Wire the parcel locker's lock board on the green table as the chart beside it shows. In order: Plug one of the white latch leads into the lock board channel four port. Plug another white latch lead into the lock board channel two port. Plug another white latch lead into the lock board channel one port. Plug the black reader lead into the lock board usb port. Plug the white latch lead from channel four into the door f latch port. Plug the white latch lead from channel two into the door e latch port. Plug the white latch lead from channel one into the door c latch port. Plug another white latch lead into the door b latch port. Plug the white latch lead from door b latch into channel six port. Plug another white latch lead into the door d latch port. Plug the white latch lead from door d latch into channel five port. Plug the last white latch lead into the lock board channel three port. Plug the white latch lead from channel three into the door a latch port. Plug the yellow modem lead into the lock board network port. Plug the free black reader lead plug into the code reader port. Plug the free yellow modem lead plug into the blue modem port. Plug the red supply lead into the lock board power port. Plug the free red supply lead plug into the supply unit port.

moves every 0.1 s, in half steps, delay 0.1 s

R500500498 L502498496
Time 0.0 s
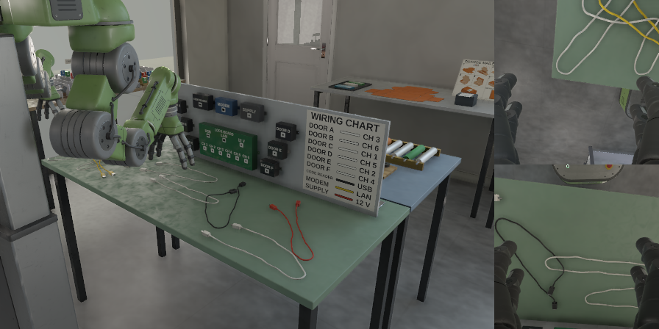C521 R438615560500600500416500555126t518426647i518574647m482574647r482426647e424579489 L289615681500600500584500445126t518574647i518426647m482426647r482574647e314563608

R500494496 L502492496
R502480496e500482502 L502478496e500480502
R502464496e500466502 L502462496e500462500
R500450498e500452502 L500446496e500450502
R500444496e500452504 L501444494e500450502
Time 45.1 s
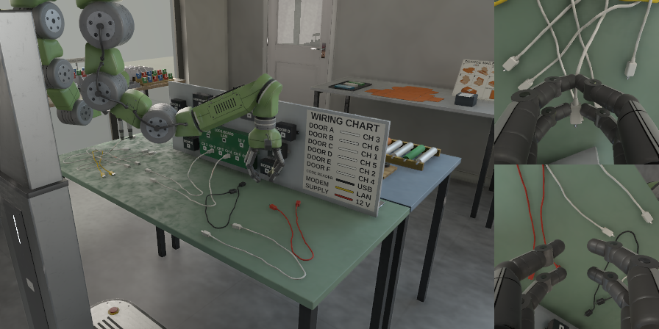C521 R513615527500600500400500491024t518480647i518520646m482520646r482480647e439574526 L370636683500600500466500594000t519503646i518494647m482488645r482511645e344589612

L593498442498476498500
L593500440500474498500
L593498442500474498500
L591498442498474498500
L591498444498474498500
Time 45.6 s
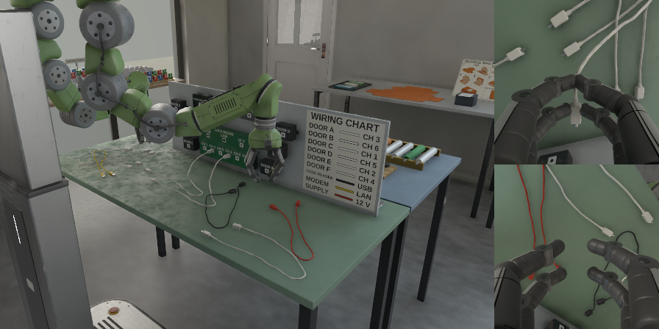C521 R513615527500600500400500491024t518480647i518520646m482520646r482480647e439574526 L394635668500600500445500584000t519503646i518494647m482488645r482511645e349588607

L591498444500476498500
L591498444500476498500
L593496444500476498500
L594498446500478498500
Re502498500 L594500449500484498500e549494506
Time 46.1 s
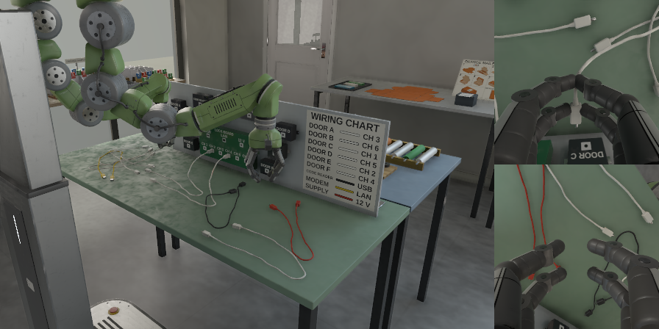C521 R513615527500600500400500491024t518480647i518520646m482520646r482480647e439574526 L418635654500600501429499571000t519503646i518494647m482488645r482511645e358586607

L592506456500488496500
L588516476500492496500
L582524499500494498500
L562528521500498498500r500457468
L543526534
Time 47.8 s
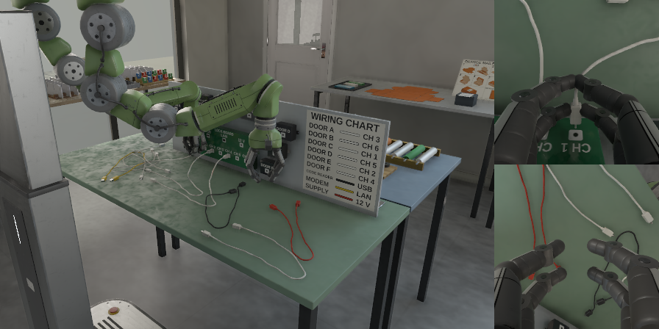C521 R513615527500600500400500491024t518480647i518520646m482520646r482480647e439574526 L445642655502600501424500565000t519502646i518494647m482488645r482511645e377579614

hold
L503498506500502500500
L507496509500504500500
L507494511
L505498510
L505498508
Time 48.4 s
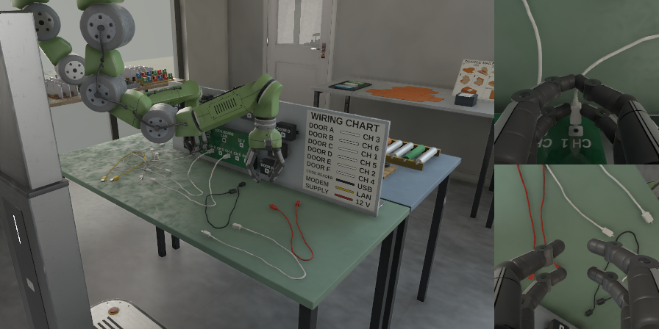C521 R513615527500600500400500491024t518480647i518520646m482520646r482480647e439574526 L446642656501600501425500567000t519503646i518494647m482488645r482511645e379577616

L503496506
L503494506
L505492508502500498500
L505494508504500498500
L507492509504500496500
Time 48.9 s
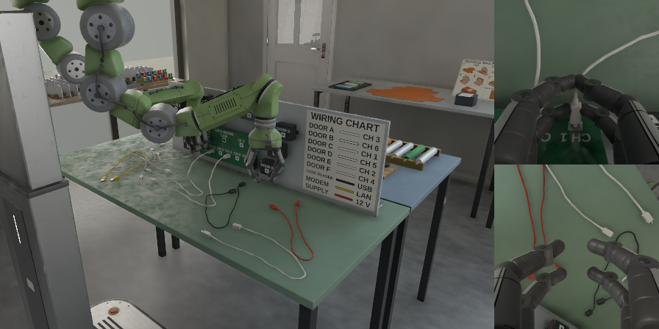C521 R513615526500600500400500491024t518480647i518520646m482520646r482480647e439574526 L447641658501600501426500567000t519503646i518494646m482488645r482511645e380576617

L509494513504500496500
L511494515506500495500
L511494515506500495500
L511492515
L509494513504498496500
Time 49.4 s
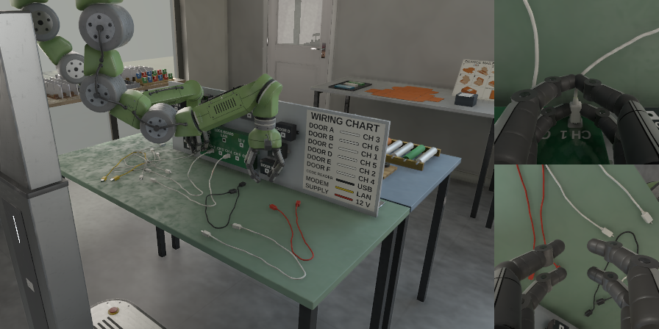C521 R513615526500600500400500491024t518480647i518520646m482520646r482480647e439574526 L448641659503600504426500567000t519502646i518494647m482488645r482511645e380576617

hold
hold
hold
L503494506
L500496502
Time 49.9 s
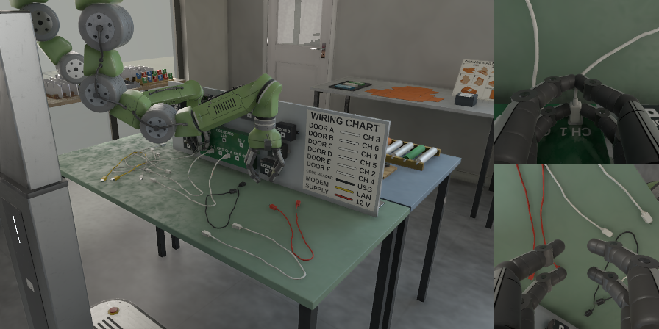C521 R513615526500600501400500491024t518480647i518520646m482520646r482480647e439574526 L449642659504600505426500567000t519502646i518494647m482488645r482511645e380576617

L498496500
L496496498
hold
hold
hold
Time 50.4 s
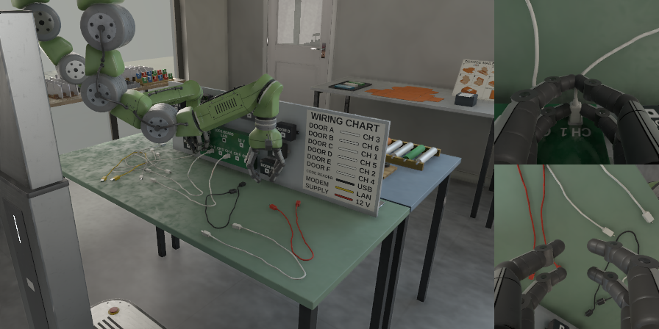C521 R513615527500600500400500491024t518480647i518520646m482520646r482480647e439574526 L448642659504600505425500567000t519502646i518494647m482488645r482511645e379577616

hold
hold
R495500508500504500500t500498500i500502500m500502500r500498500 Lt500469477i500544464m500542470r500458470
R492502519500506500500 L498496500t500482487i500530480m500530483r500471483
R485506535500512500500i500502500 Lt500504497i500504495m500507496r500494496
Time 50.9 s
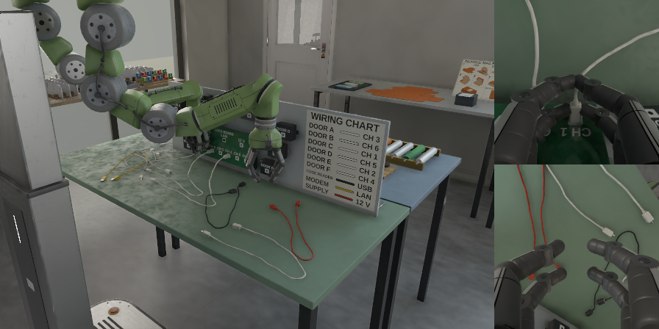C521 R513615527500600500400500492024t518480647i518520646m482520646r482480647e439574526 L448642659504600505425500567000t519502646i518494647m482488645r482511645e379577616

R481508552500518498500 Lt500516500i500487500m500493501r500508501
R476512570500524498500 L498494500t500517501i500486501m500492501r500510501
R473514585500528500500 L498492500t500517502m500492501r500510501
R469518599500532500500 L494490497t500506501i500493501m500495501r500505501
R467520607500534500500 L489486491498500500500t500501500m500499500r500501500
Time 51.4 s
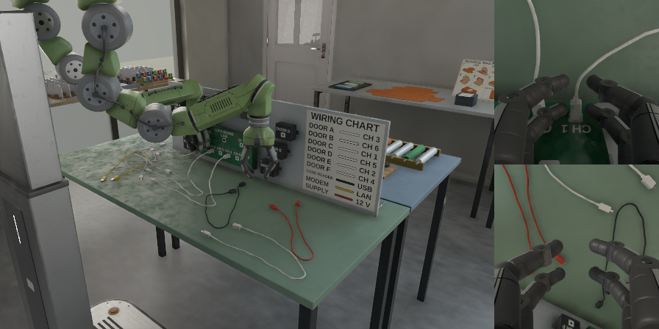C521 R509618542500600500400500509028t518478647i518522646m482522647r482478647e435575530 L449640659505600506425500566021t519520646i518483646m482481646r482519646e379577616

R466522611502534500500 L482472481496500502500t500497500
R466520611502534500500 L473458472496500502500m500501500
R466522609502534500500 L460450457496502504500r500499500
R466520609502532500500 L447448444496502504500
R466522609502530500500 L429448444494502505500
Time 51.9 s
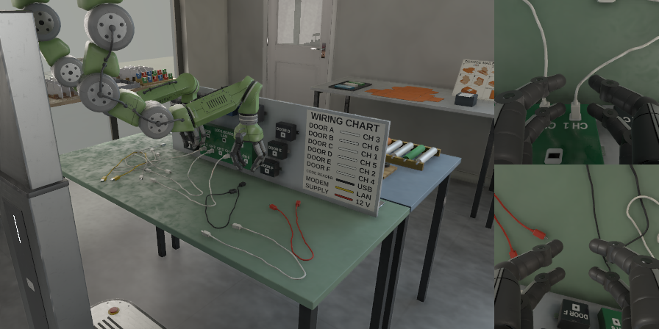C521 R500625573500600499409500541028t518478647i518522646m482522647r482478647e433574538 L442631652503600504426500567024t519520647i518480647m482480646r482520646e372581611

R468522609502528500500 L410454454494504505500
R471526603502522500500 L394468485494508505500
R474528593502516500500 L387484516496512504500
R480534572 L387494540496516502500
R486536549502504500500 L390498550498518502500
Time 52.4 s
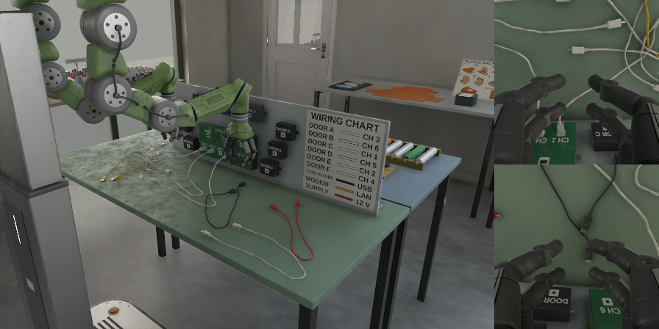C521 R494631597500600499418500557028t518478647i518522646m482522647r482478647e435573547 L421623647501600501429500571024t519520647i518480647m482480646r482520646e359584605

R492532525 L389498556500522502500e453498494
R497524506e500514504 L391498556500524502500e459490494
R500512496 L390496554500526502500e464486497
L388496554500526502500
L390492554502526502500
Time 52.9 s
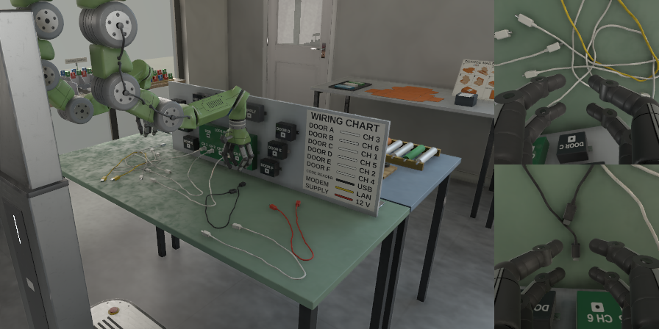C521 R492638604500600500419500559028t518478647i518522646m482522647r482478647e436574550 L391622662501600499446501584024t519520647i518480647m482480646r482520646e345583603

L390492554502526502500
L390490554500524502500
L388490552500524502500
L390488548500526502500
L387488544502526502500
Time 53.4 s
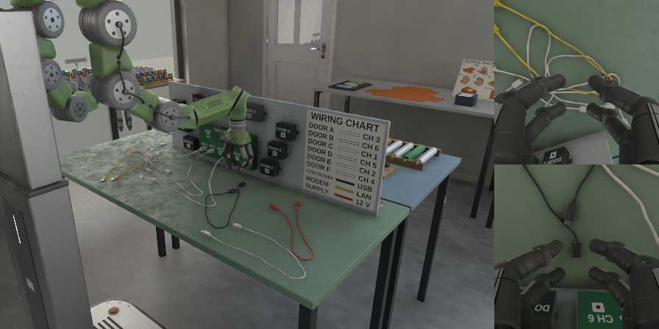C521 R492638604500600500419500559028t518478647i518522646m482522647r482478647e436574550 L366620675501600499464501593024t519520647i518480647m482480646r482520646e341583606

L387486544502524502500
L387486540502524502500
L395484537500522502500
L405486533500518502500
L420486527502514502500
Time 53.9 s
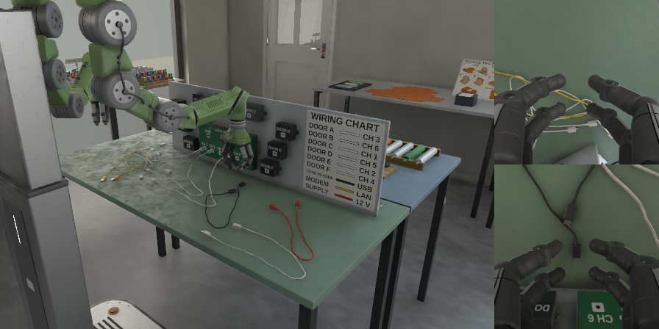C521 R492638604500600500419500559028t518478647i518522646m482522647r482478647e436574550 L335617687501600499486501599024t519520647i518480647m482480646r482520646e335581616

L434490520502512502500
L455492512500508502500
L470494507500504502500
L486494501
hold
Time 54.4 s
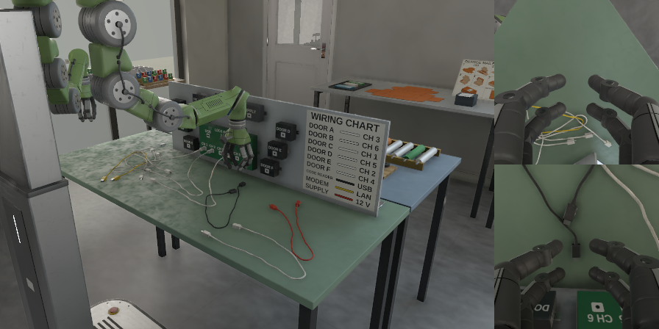C521 R492638604500600500419500559028t518478647i518522646m482522647r482478647e436574550 L322615692501600500494500600024t519520647i518480647m482480646r482520646e332580620

hold
hold
L500498498
hold
R502500498 L502498496
hold
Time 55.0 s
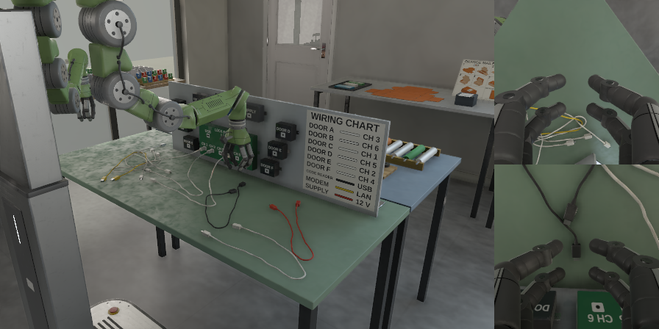C521 R492638604500600500419500559028t518478647i518522646m482522647r482478647e436574550 L322615691500600500494500600024t519520647i518480647m482480646r482520646e332580620

hold
R500498496
hold
Rr500501500
R500502498t500504499i500494499m500494499r500506499
R500508498t500502500i500499500m500498500r500502500
R500512498t500504499i500494498m500494498r500506498
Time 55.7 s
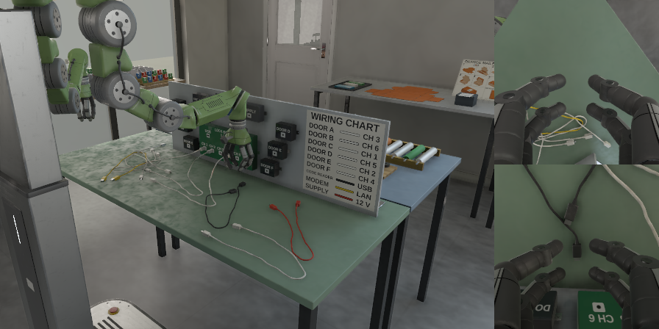C521 R492638604500600500419500559027t518479646i518521646m482521646r482479647e436574550 L322615691500600500494500600024t519520647i518480647m482480646r482520646e332580620

R500516498t500499500i500501500m500501500r500498500
R500522498
R500528498t500498501i500503501m500503501r500497501
R500532498498500500500
R500536498
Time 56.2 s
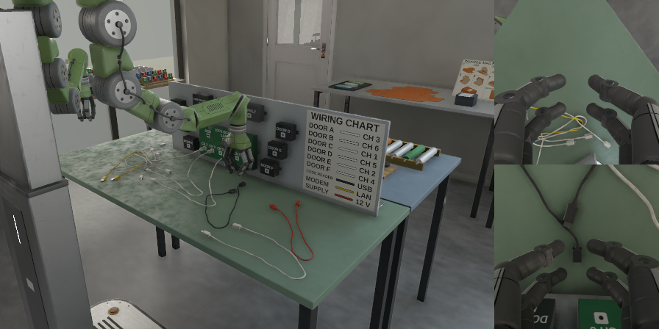C521 R492643604500600500419500559024t518480646i518519646m482520646r482480646e437575550 L322615691500600500494500600024t519520647i518480647m482480646r482520646e332580620

R500536498496500502500
R500536498496500502500
R502534500494500503500
R500530498494500505500
R500522498496500504500
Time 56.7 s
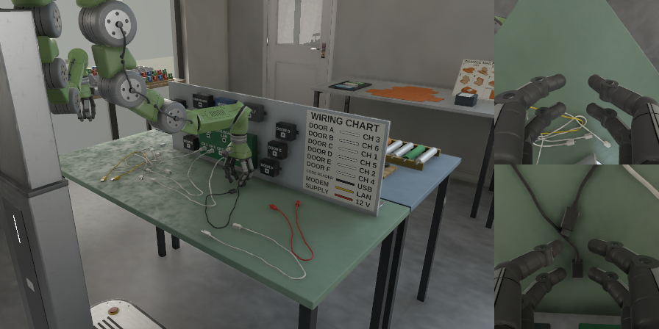C521 R492653604498600496419501559025t518479647i518520646m482520646r482480646e439576553 L322615691500600500494500600024t519520647i518480647m482480646r482520646e332580620

R500518498496500502500
R500512498
R500510498498500502500
hold
hold
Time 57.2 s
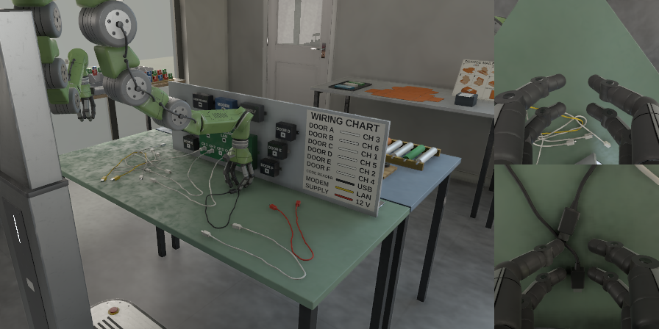C521 R493657604495600493419500559025t518479647i518520646m482520646r482480646e442575556 L322615691500600500494500600024t519520647i518480647m482480646r482520646e332580620

hold
Rt500503500i500498501m500498501r500502501
Rt500506499i500496500m500496500r500504500
Rt500506500i500495500
R498502496t500505500i500494500m500495500r500505500
Rt500504500i500495500m500495500r500505500
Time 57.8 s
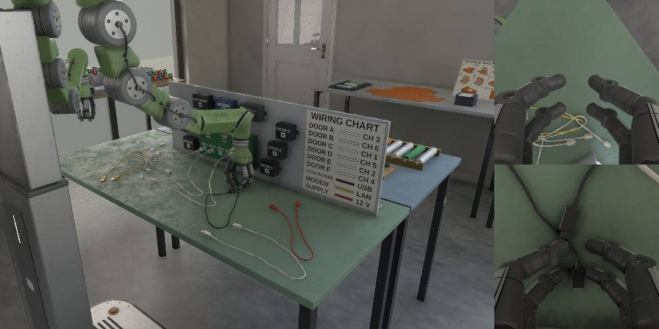C521 R493657604495600493419500559015t518485647i518516647m482517646r482483646e442575556 L322615691500600500494500600024t519520647i518480647m482480646r482520646e332580620

Rt500505500i500495500
Rt500505500i500495500m500500501r500502500
Rt500505500i500495500m500501500r500500499
Rt500505500i500495500r500500499
Rt500505500i500495500
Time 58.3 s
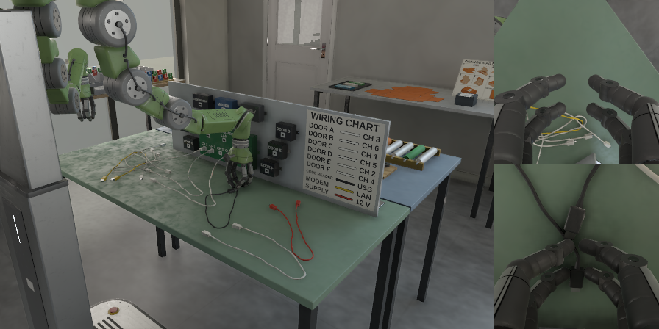C521 R493657604495600493419500559001t518492647i518509647m482516647r482484646e442575556 L322615691500600500494500600024t519520647i518480647m482480646r482520646e332580620

Rt500505500i500495500
Rt500506499i500494499r500499500
Rt500506499i500493499
R498492496t500505498i500493497m500496499r500504499
R498480496502500498500t500516492i500477488m500480492r500520492
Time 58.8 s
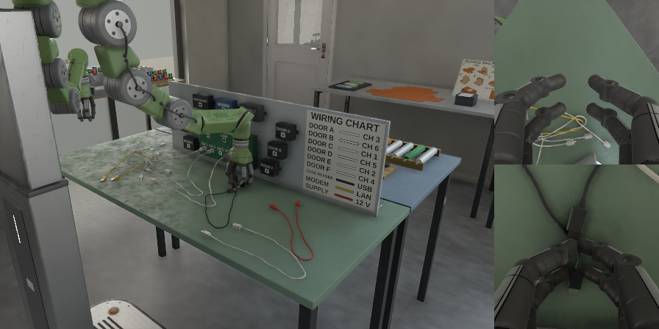C521 R493657604495600493419500559000t518495648i518507648m482516647r482484646e442575556 L322615691500600500494500600024t519520647i518480647m482480646r482520646e332580620

R496460496504500498500t500527482i500462473m500464479r500536480
R492442499504500498500t500535474i500453460m500455468r500545468
R482424506506500495500m500456468
R469416515506502495500
R448420527506502497500r500543469 L500498498
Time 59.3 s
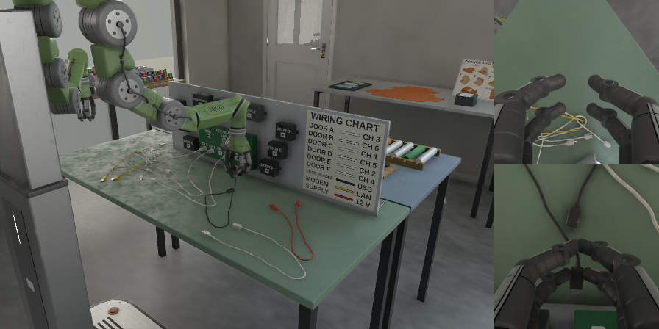C521 R490644605498600496419501559000t518497646i518506647m482513645r482487645e438575553 L322615691500600500494500600024t519520647i518480647m482480646r482520646e332580620

R433432540504504498500
R422448551504504498500t500527481i500459469m500462476r500537476
R419460555502504500500t500521486i500467477m500470483r500530483
R415466558502504500500t500514491i500476485m500478490r500522490
R415470558500504502500t500507495i500485492m500487495r500512495
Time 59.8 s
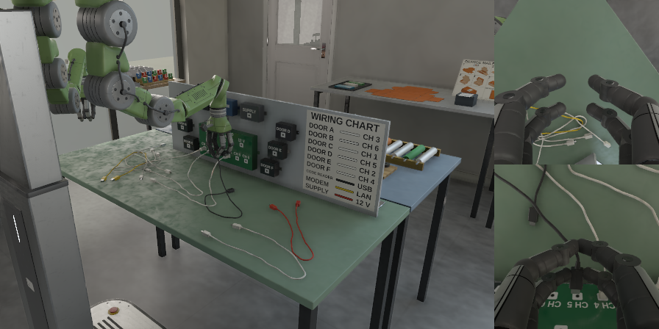C521 R470629618501600500422501562000t518496646i518506647m482513646r482487646e428571553 L322615691500600500494500600024t519520647i518480647m482480646r482520646e332580620

R415472558500504502500t500501498i500496498m500496499r500503499
R415472558502504502500t500501498m500496499
R415474560502504500500i500497498
R421478563502504500500
R442492569e491486555
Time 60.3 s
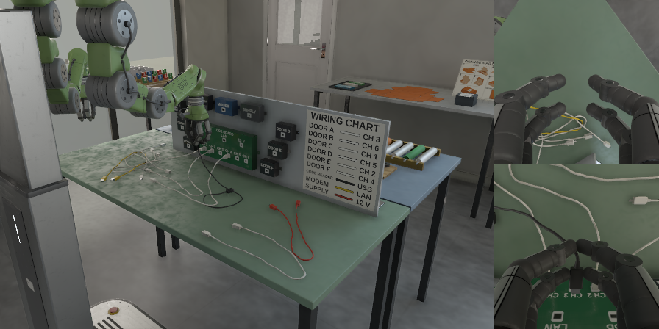C521 R448622634501600500424501565000t518494646i518506646m482515647r482485646e423566561 L322615691500600500494500600024t519520647i518480647m482480646r482520646e332580620

R466506573e500486562
R498518564e509488559
R522522548504500500500t500502499
R531516531
R524506520
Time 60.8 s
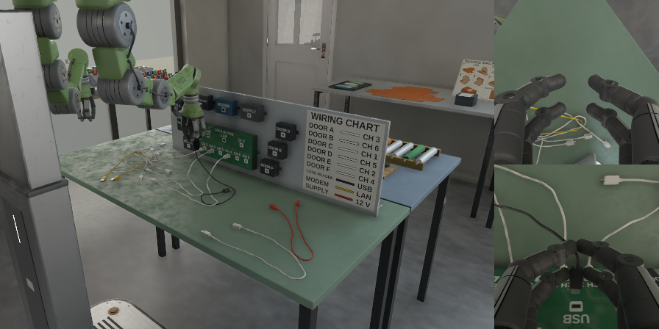C521 R448626650501600501424501565000t518494645i518507646m482515647r482485646e425563574 L322615692500600500494500600024t519520647i518480647m482480646r482520646e332580620

R513500507
hold
hold
hold
hold
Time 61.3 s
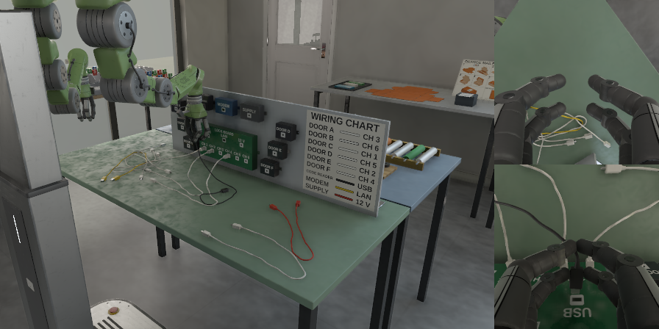C521 R449626651501600502424500565000t518494645i518507646m482515647r482485646e426563576 L322615691500600500494500600024t519520647i518480647m482480646r482520646e332580620

hold
hold
hold
hold
hold
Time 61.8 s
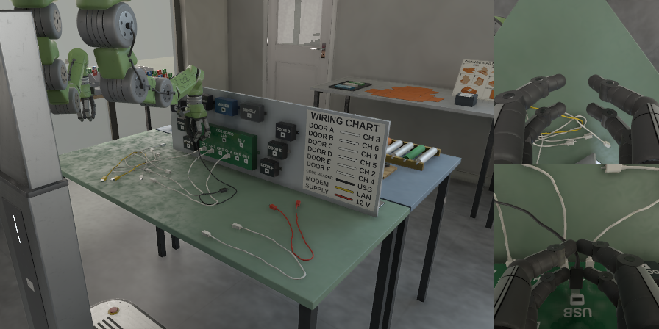C521 R449626651501600502424500565000t518494645i518507646m482515647r482485646e426563576 L322615691500600500494500600024t519520647i518480647m482480646r482520646e332580620

hold
hold
hold
hold
hold
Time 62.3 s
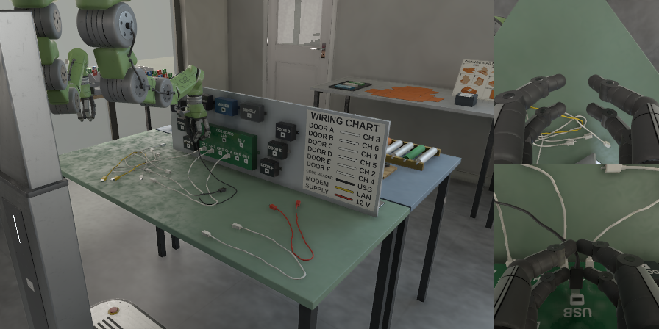C521 R449626651502600502424500565000t518494645i518507646m482515647r482485646e426563576 L322615691500600500494500600024t519520647i518480647m482480646r482520646e332580620

hold
hold
hold
hold
hold
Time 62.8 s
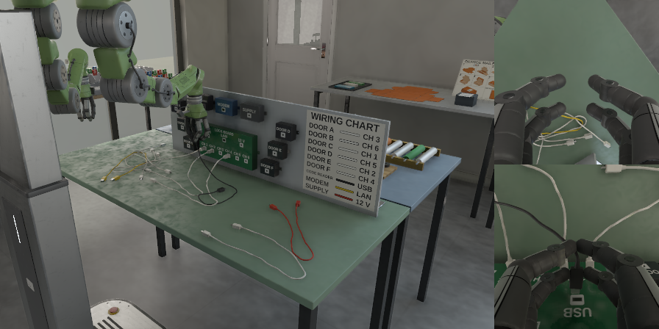C521 R449626651502600502424500565000t518494645i518507646m482515647r482485646e426563576 L322615691500600500494500600024t519520647i518480647m482480646r482520646e332580620

hold
hold
hold
hold
R495498492
R491496487
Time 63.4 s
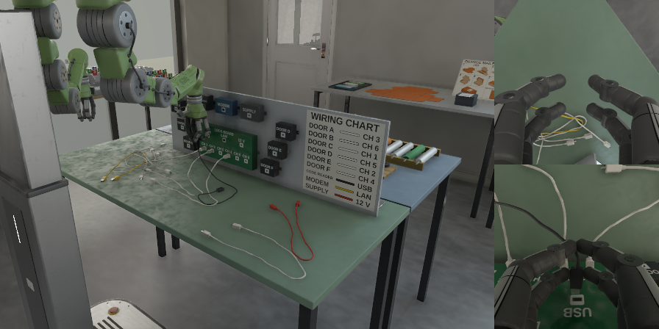C521 R449626651502600502424500565000t518494645i518507646m482515647r482485646e426563575 L322615691500600500494500600024t519520647i518480647m482480646r482520646e332580620

R484494475
R483494463498500502500
R489500449498498502500
R504506437498494500500
R524516430498484500500
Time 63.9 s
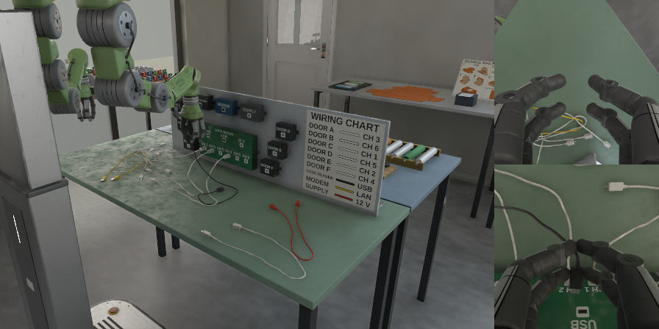C521 R446626643501600501424500564000t518494645i518507646m482515647r482485646e424565569 L322615691500600500494500600024t519520647i518480647m482480646r482520646e332580620

R542524426498476502500
R556530427498466502500
R564530432498458500500
R566532434500452500500
R567532436500452500500
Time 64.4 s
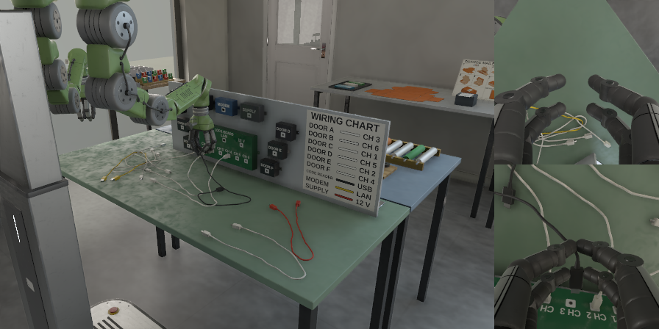C521 R460633623500600500407499537000t518494645i518507646m482515647r482485646e425573554 L322615691500600500494500600024t519520647i518480647m482480646r482520646e332580620

R567532436500450500500
R569532436500450498500
R569532436500452498500
R567532440500454498500
R567534442500460498500
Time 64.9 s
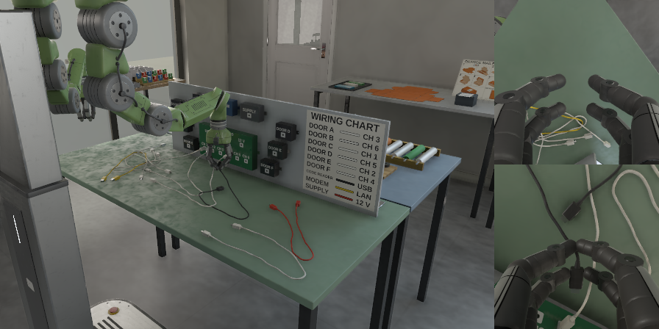C521 R476641609499600500400499499000t518494645i518507646m482515647r482485646e428577548 L322615691500600500494500600024t519520647i518480647m482480646r482520646e332580620

R565536444500470498500
R561542458500480498500
R552548477500490498500
R527542510i500497499
R501532538
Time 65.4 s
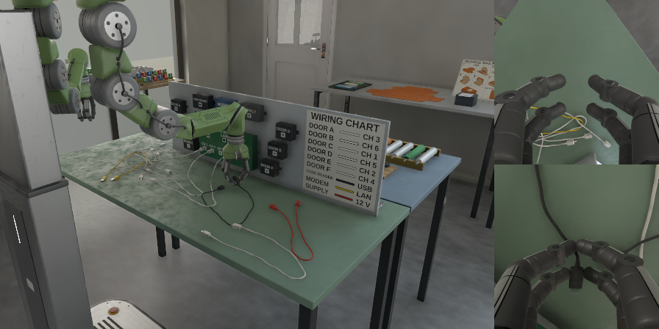C521 R491652599499600500402499479000t518494645i518507646m482515647r482485646e434580547 L322615691500600500494500600024t519520647i518480647m482480646r482520646e332580620

R488522549
R488516543
R491508531
R494504521
Rt500509496i500488494m500487495r500513495
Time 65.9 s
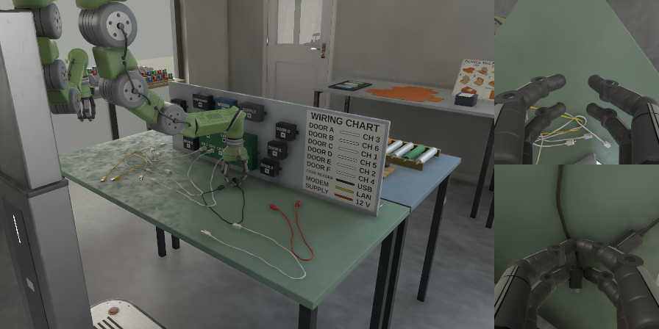C521 R489657610500600500402500479000t518494645i518507646m482515647r482485646e438578555 L322615691500600500494500600024t519520647i518480647m482480646r482520646e332580620

Rt500521488i500470481m500470483r500530484
Rt500532478i500457465m500456469r500544470
Rt500532477i500456463m500456467r500544468
Rm500456468
Rt500530479i500458466m500458470r500541471
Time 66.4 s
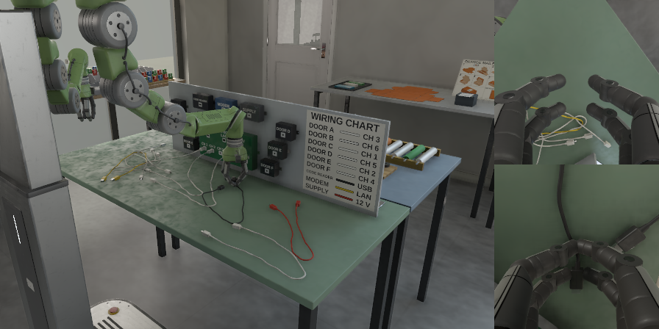C521 R489657610500600500402500479000t518497644i518506646m482513646r482487645e438578555 L322615691500600500494500600024t519520647i518480647m482480646r482520646e332580620

Rt500514490i500474482m500472484r500527484
R500498498t500488500i500506498m500500498r500500498
Rt500474502i500525501m500517501r500483501
Rt500474502i500526502m500519501r500481501
Rt500482502m500519501r500480502
Rm500508501r500491501
